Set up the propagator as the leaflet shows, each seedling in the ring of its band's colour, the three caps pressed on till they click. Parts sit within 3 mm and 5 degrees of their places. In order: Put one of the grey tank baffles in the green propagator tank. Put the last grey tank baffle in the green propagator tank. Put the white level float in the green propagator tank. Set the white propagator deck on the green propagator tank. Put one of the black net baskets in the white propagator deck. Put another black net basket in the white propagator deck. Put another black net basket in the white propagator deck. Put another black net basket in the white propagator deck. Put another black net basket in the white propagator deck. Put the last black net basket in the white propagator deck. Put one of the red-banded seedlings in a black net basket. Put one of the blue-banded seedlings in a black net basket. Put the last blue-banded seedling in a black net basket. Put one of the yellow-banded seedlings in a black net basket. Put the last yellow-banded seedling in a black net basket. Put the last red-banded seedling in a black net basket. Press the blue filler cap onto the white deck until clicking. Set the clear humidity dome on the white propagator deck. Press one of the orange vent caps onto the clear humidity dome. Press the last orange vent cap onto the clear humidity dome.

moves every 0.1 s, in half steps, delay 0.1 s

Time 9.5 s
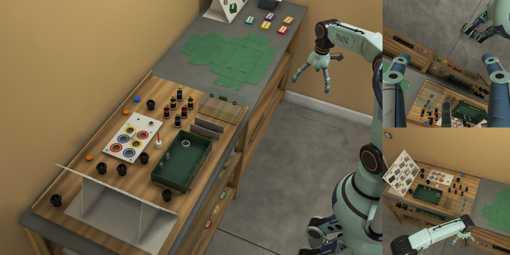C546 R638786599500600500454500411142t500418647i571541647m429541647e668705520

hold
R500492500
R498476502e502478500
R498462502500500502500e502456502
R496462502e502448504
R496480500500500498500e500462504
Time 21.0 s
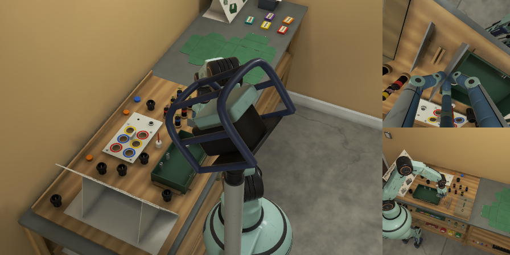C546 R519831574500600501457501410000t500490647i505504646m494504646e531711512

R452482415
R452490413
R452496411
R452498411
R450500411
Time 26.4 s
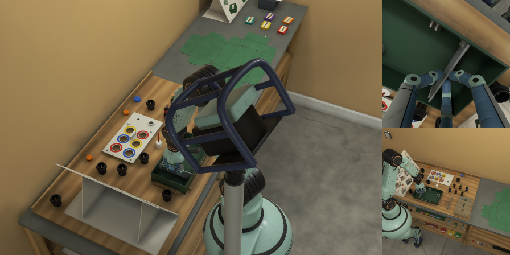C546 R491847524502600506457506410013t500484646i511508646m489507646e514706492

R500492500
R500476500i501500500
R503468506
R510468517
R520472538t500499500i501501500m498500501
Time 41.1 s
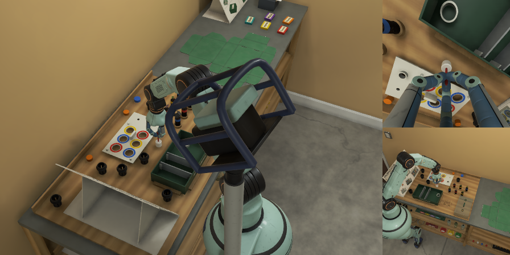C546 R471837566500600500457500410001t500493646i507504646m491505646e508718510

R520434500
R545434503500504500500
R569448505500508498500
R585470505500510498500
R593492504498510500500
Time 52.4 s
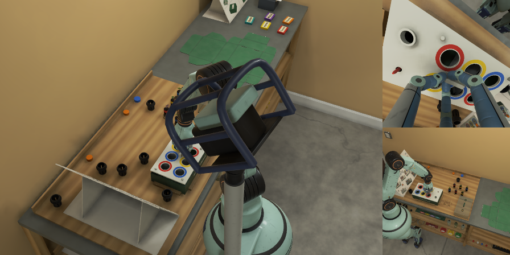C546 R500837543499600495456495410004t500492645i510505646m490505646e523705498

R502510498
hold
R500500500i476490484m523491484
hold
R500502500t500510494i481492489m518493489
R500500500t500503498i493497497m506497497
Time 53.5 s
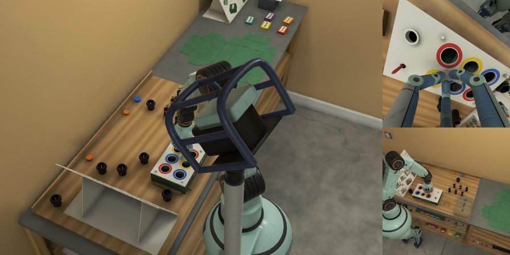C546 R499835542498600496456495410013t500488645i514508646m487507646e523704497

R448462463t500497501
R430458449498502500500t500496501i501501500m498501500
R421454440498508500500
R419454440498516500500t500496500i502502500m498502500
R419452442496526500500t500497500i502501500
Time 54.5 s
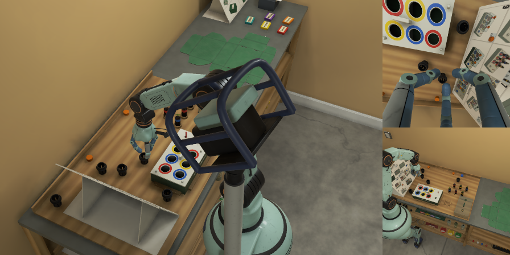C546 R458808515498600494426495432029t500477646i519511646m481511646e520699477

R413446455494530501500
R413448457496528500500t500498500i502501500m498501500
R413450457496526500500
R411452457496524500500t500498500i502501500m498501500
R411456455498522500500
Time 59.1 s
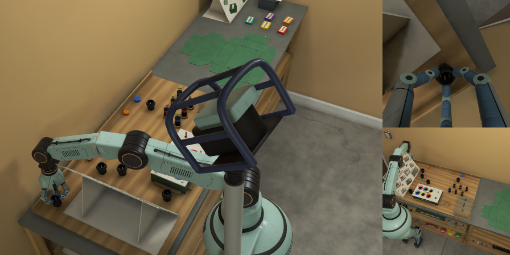C546 R373847488495599490400495504032t500476647i520511648m479512647e459764477

Rt500512496i485492494m512493494
Rt500510496i487493494
hold
hold
R498484498
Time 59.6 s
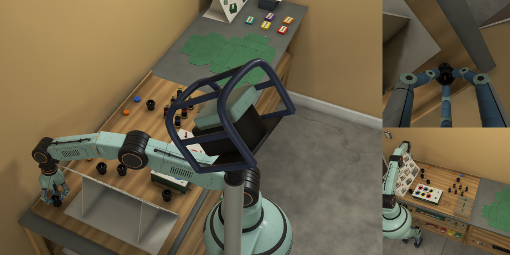C546 R373847488495599490400495504029t500477646i519511646m480512647e459764477

R493466493
R487450477
R485444459
R486440443
R493438434
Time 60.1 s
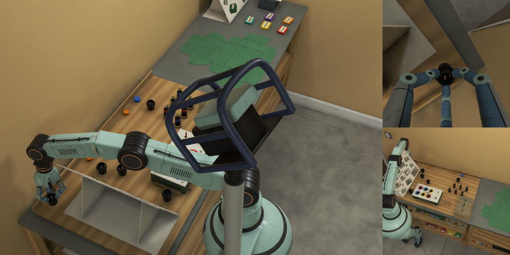C546 R371837483495599490400495504029t500477646i519511646m479512647e459763475

R505426435
R518414446
R528406459502500498500
R533404470
R536402484502500498500t500510497i488493495m513492494
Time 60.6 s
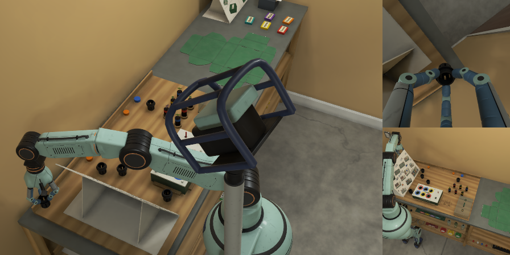C546 R374813467495599491400496504029t500477646i519511646m479512647e465745466

R540400498502500498500t500511496i486492494m515491493
R545404509t500513495i485491493m516490492
R548406517502500498500i484490492m517490491
R553410524
R554420530502500498500
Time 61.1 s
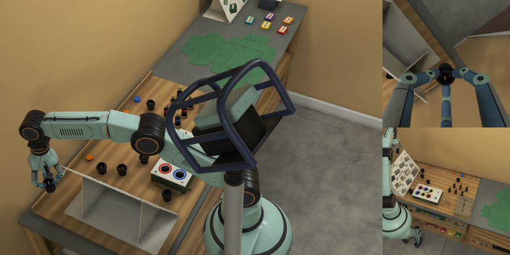C546 R385789467496600492400496504029t500477646i518511646m480512647e474730466

R553442539
R553468546
R564490555t500509496i489494495m512492494
R575508560502500498500t500510496i488493495m513492494
R585526555
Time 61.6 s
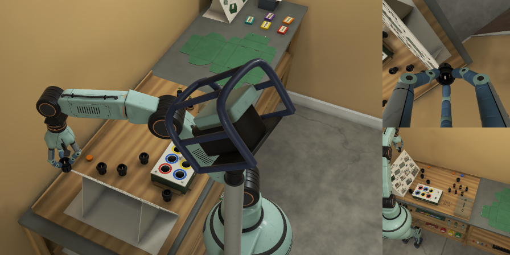C546 R400776479496600493400497504029t500477646i519511646m480512647e489715470

R585542545t500511496i487492494m515491493
R585550537502500498500t500512494i485491492m516490491
R584554535504500498500t500513495i484490492m517489491
R584556533
R584558531t500513495
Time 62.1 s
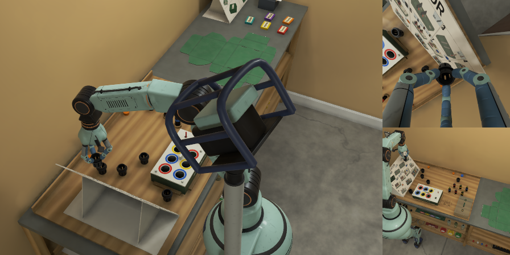C546 R426789492497600494400497504029t500477646i519511646m480512647e510702473

R584560531504500498500
R582560533
R582558535504500498500
R583558537504500498500
R581556541506500497500
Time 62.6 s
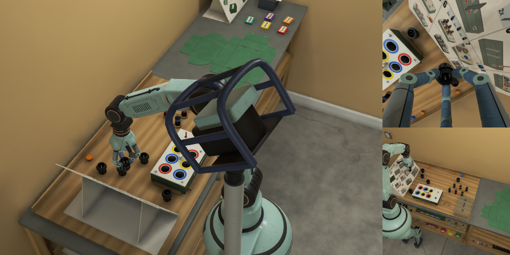C546 R449806501498600497400498503029t500477646i519510646m480512647e520699473

R581554545506500495500
R578552548
R576554550
R574552552
R568548551
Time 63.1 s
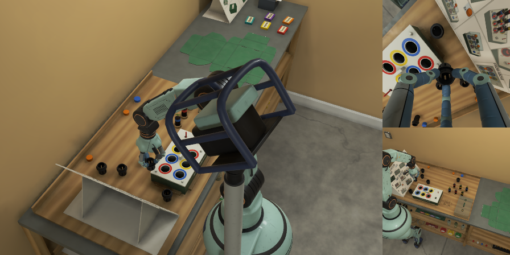C546 R468819513500600499400500503029t500477646i519510646m480512647e522698477

R551538541
R533526529
R516514514
Rt500511495i487493494m515490492
R500500500502500500500t500509497i490494496m512491494
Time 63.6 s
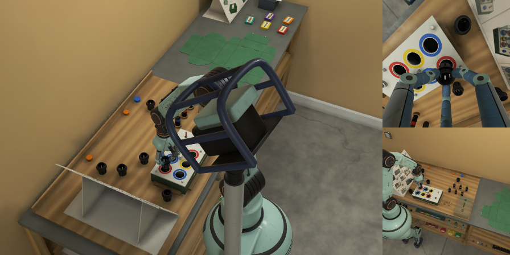C546 R481828522500600499400500503029t500477646i519511646m480512647e521700482

hold
Rt500509496m513492493
R498502498500500502500
R498506498498500504500
R500510498497500506500
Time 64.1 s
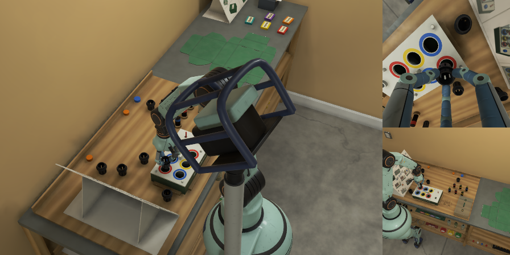C546 R480829522499600500400499503029t500477646i519511647m480512646e521700482

R500514500497500506500
R500518500
R500524500
R498532500
R500538500
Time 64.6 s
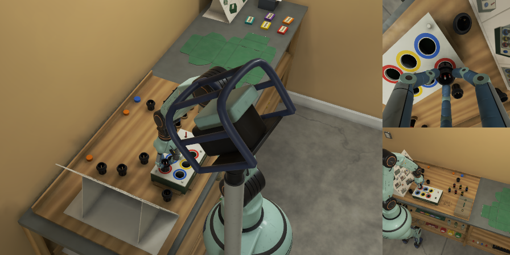C546 R480833522495600498400495503029t500477646i519511647m480512646e520701485

R500532500
R500524500
hold
hold
Rt500510496i488494495m513491493
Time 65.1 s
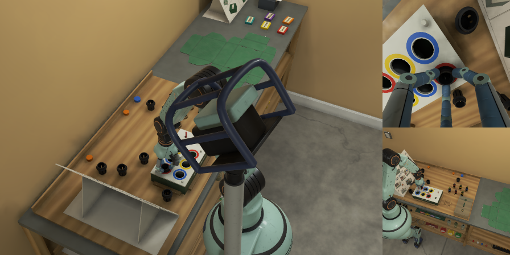C546 R480840522495600498400495503029t500477646i519511647m480512646e515704489

Ri489494496m512491494
Rt500507498i492495497m509494496
Rt500502499i497498499m503498498
R500498500t500499500i501500500m499501500
R500484500t500497500i503502500m497502500
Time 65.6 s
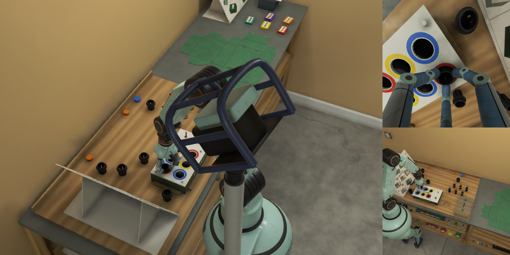C546 R480840522495600498400495503030t500476646i519511647m479512646e515704489

R496472500t500500499i501500500m500501500
R478472500t500498500i502501500m498501500
R454478503t500497500i505503500m497502500
R424486508500500498500t500496501
R403492511t500496500m497502500
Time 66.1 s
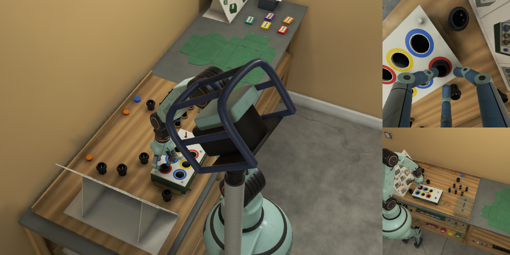C546 R473834522496600498400496504038t500473646i523513647m476514647e514704487

R392496510500500498500m498501500
R392500510502500498500t500497500i502501500m498501500
R394502510
R392502510502500500500t500498500i502502499m498501500
R392504510502500500500
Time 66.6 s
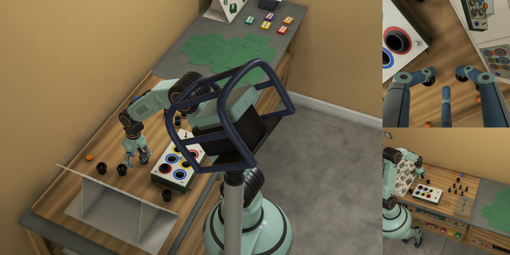C546 R447833525498600499400499504046t500469646i527515647m473516647e501711490

R392508510502500500500t500498500i502501500m498501500
R396510509
R404512508502500500500
R426516506i501501500
R454518505m499500500
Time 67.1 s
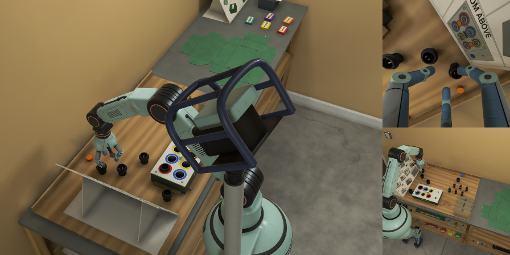C546 R419836528501600500400501504050t500467646i529516647m471517647e484727493

R478512502
hold
hold
R502500500500500500500
hold
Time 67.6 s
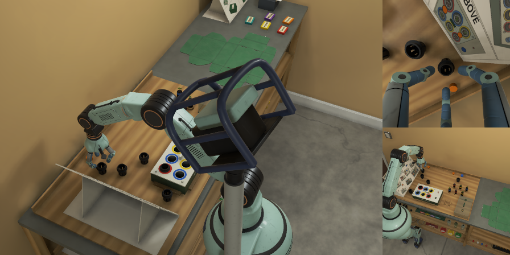C546 R413838528500600500400500504052t500467646i530517647m471517647e480732493

R500504500
R500520502
R500536502i499499500m501500500
R500540502t500504499i495497498m506497498
R500534502t500503500i497498500m503498500
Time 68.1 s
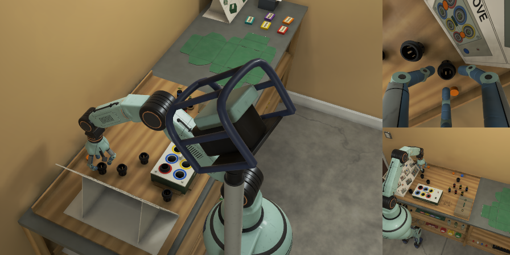C546 R413844529500600500400500504049t500467646i528516646m472516646e478735495

R500522500t500505499i494497498m506497498
Rt500499501i501500501m499501501
Rt500504499i495497499m505497499
Rt500503501i498499501m502499501
Rt500504501i497498501m503498501
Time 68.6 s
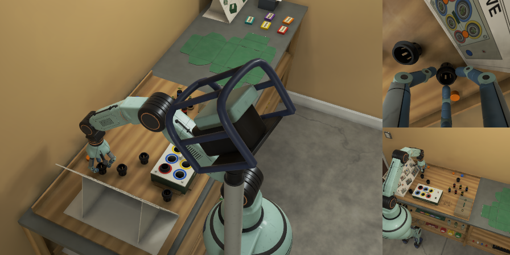C546 R413847529500600500400500504040t500471646i524514646m476514646e477737495

Rt500503501i497499501m503498501
Rt500505500i496498500m504498500
Rt500506500i495497500m505497500
Rt500503500i498499500m501500500
Rt500505498i494496497m506496497
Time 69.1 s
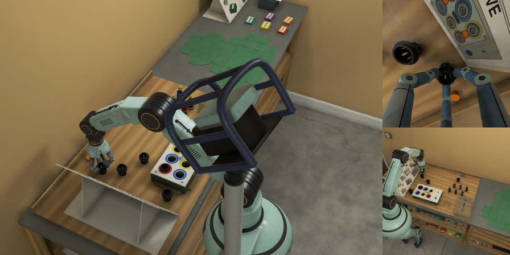C546 R413847529500600500400500504031t500477648i521512647m480512647e477737495

Rt500510495i487492493m513492493
Rt500514494i483490491m517489491
Rt500513494
Ri482491491
hold
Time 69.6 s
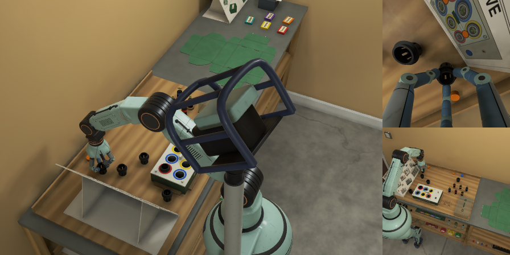C546 R413847529500600500400500504030t500478646i521511647m480512647e477737495

hold
R500484500
R502466498
R505442487
R511430473
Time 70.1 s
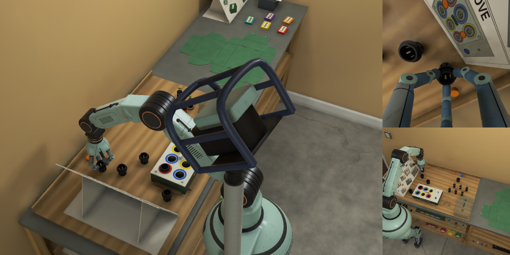C546 R413840528500600500400500504030t500478646i521511647m480512647e480732493

R519424456i481492491m517489491
R526428441
R527434433
R525442435
R519458452
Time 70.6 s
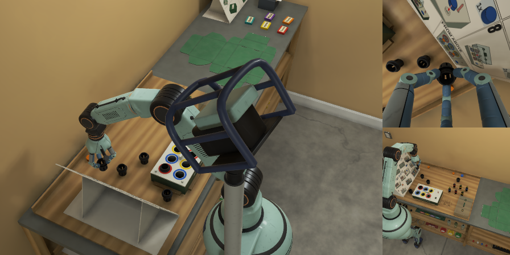C546 R419821512500600501400500504030t500478646i520512647m480512647e490717483

R513472468
R506486483
Rt500511496i481493491
hold
hold
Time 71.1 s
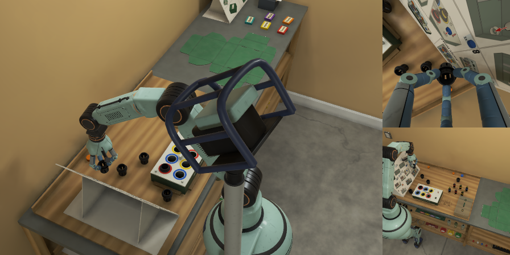C546 R421817508500600501400500504030t500478646i520512647m480512647e493714481

B500499500
B500497500
B500494500
B500490500
B500487500
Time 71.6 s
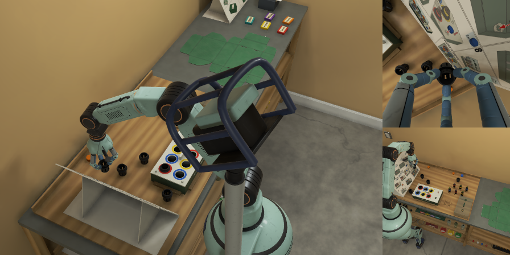C546 R422817509500600501400500504030t500478646i520512647m480512647e494714482

Rt500511495i480494490 B501484500
B501481500
B500478500
B500476500
B501473500
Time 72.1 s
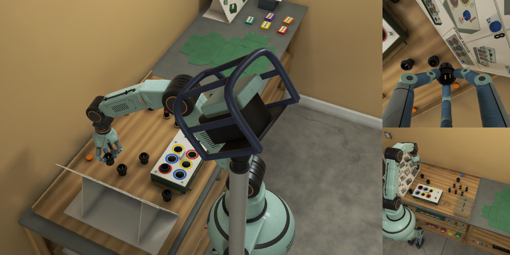C546 R426818518500600501400500504030t500478646i520513647m480512647e498714490

B501471499
B501469499
B500467500
B500465500
B501464500
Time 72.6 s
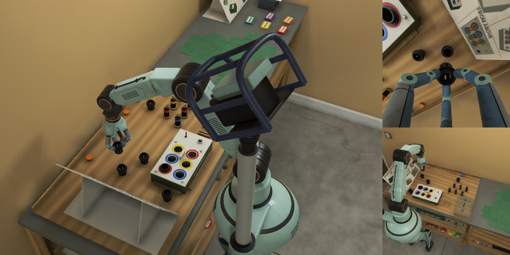C546 R433818534500600500400500504030t500478646i519513647m480512647e504714505

B501463500
B501462500
Rt500510496i481491490m518490490 B501461500
B501461500
B501461499
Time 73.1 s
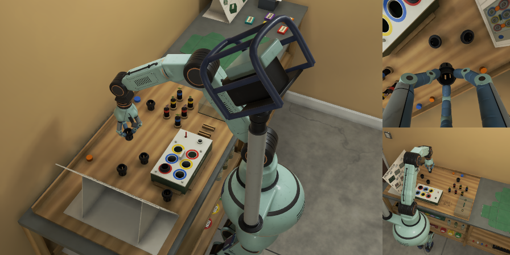C546 R442817553500600500400500504030t500478646i520513647m480512647e513714524

B501462499
B501462500
B500463500
B500464500
B501466500
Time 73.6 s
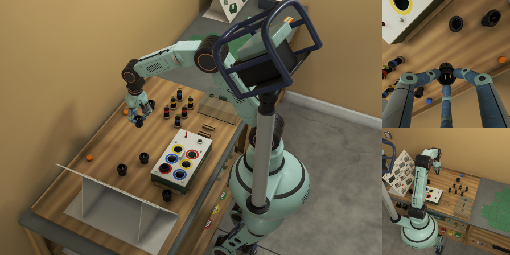C546 R451817572500600500400500504030t500478646i520513647m480512647e522714543

B501467500
B501469499
B501471499
B500473500
B500476500
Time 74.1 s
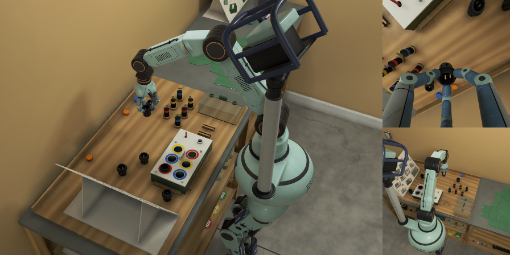C546 R459818590500600500400500504030t500478646i520513647m480512647e531714562

Ri481492490m519490489 B501478500
B501481500
Rt500512495i484489491m517489491 B500484500
B500488500
B500491500
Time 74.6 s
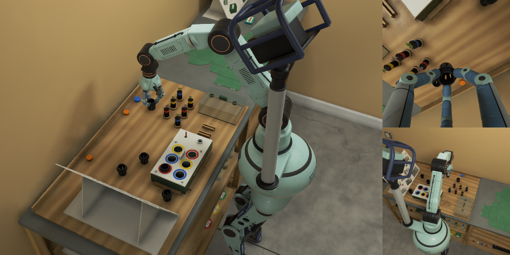C546 R462818598500600500400500504030t500478646i520512647m481513647e534714570

B500494500
B500497500
hold
hold
R506494483i482491491m515489492
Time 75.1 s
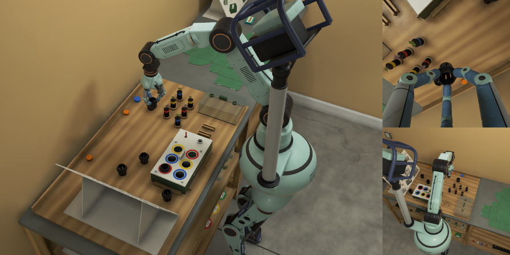C546 R463817600500600500400500504029t500478646i521512647m481513647e535714572

R514490462
R525492435
R533498412
R537504399
R539508397
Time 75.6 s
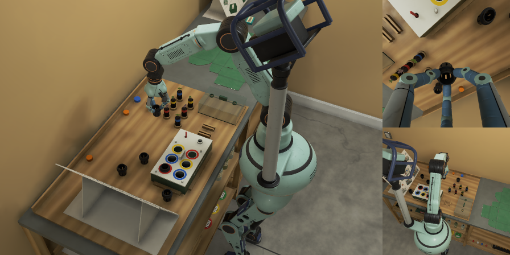C546 R469816584500600501400500504030t500478646i521512647m481513647e540709566

R539512395
R539512395
R539512395
R539514395
R541514397i482492491m515488491
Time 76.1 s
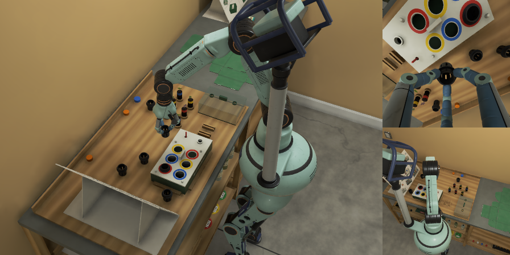C546 R481820552500600502400500504030t500478646i521512647m481513647e549703554

R539514397
R539516395
R539518397
R537520401496500500500
R534522408
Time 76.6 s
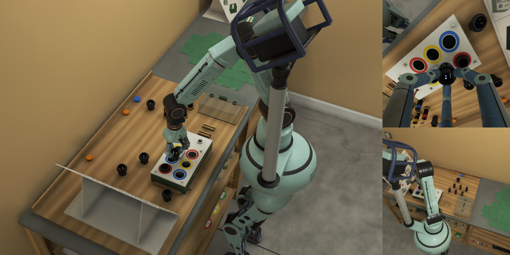C546 R491824527500600502400500504030t500478646i520512647m481513647e551702546

R526522429
R517522454
R508514477
hold
hold
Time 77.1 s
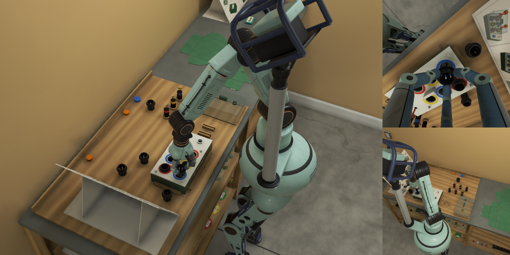C546 R496829513500600501400500504030t500478646i520512647m481513647e550703539

hold
R497506508498500502500
R494512517499500506500
R495518513
R499524506
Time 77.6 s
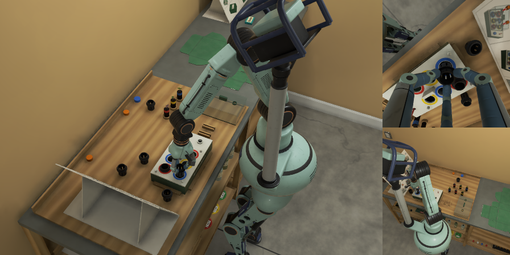C546 R495830515497600500400497504030t500478646i520512647m481513647e550703540

R500534502
R500542500
R500536500
R500528500
R500514500
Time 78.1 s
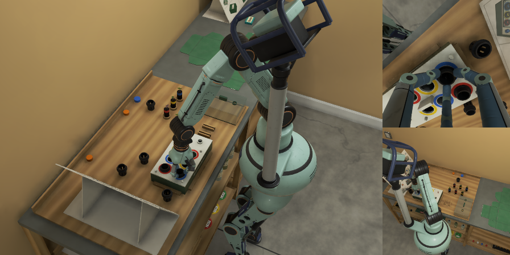C546 R495840515497600500400497504030t500478646i520512647m481513647e543707538

Ri481493491m515487491
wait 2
Rt500506497i491496496m508494496
Rt500499500i500499500m501500500
Rt500498500i502501500m498501500
Rt500496500i504502500m497502500
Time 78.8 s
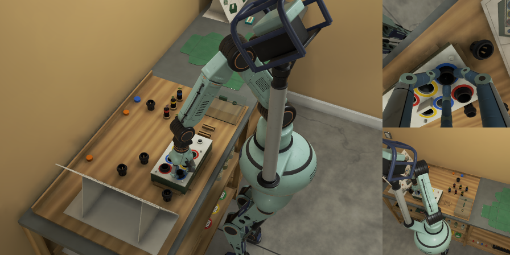C546 R495841515497600500400497504031t500477646i521513647m480513647e543707538

Rm497502500
Ri502501500
hold
Rt500499501m499500500
R500492500i500499500m499499500
R500480500
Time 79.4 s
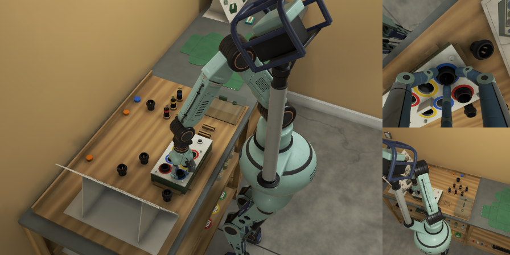C546 R495841515497600500400497504039t500474646i524515647m477515647e543707538

R493472491
R479474476
R464482464502494500500t500498500i502501500m498501500
R453492459502484500500
R447498456500476498500t500496500i503502500m497502500
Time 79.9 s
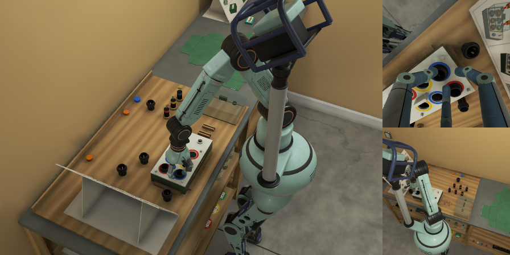C546 R491835511497600500400497502039t500473647i524514647m476514647e544707537

R446502452500474498500
R461506452500476498500t500496500i503502500m497502500
R485512453500478498500m498501500
R506514463500482498500t500498500i502501500m498501500
R516514478500486500500
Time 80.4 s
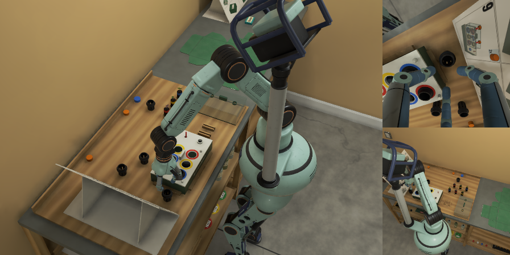C546 R480837497500600500402500478050t500467647i528516647m472517647e536715528

R515508488498490500500
R508504495
hold
hold
R500520502
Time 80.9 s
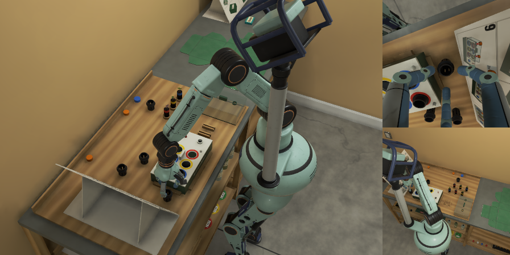C546 R482838495500600500404500473051t500467647i529517647m471517647e536715527

R498540504t500502499i499499499m502499499
R498544504t500506498i494496498m506496498
R498534502t500501500i499500500m501499500
R500520500t500505499i494497498m506496498
Rt500499501i500501501m500500501
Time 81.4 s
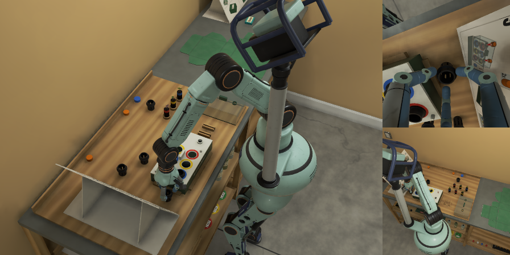C546 R482847495500600500404500473044t500470646i526515646m474515646e532719525

Ri501500501m499501501
Rt500503501i498499501m502499501
Rt500505500i497498500m504498500
Rt500505500i496498500
Rt500505500i496498500m504497500
Rt500505500i496498500m504498500
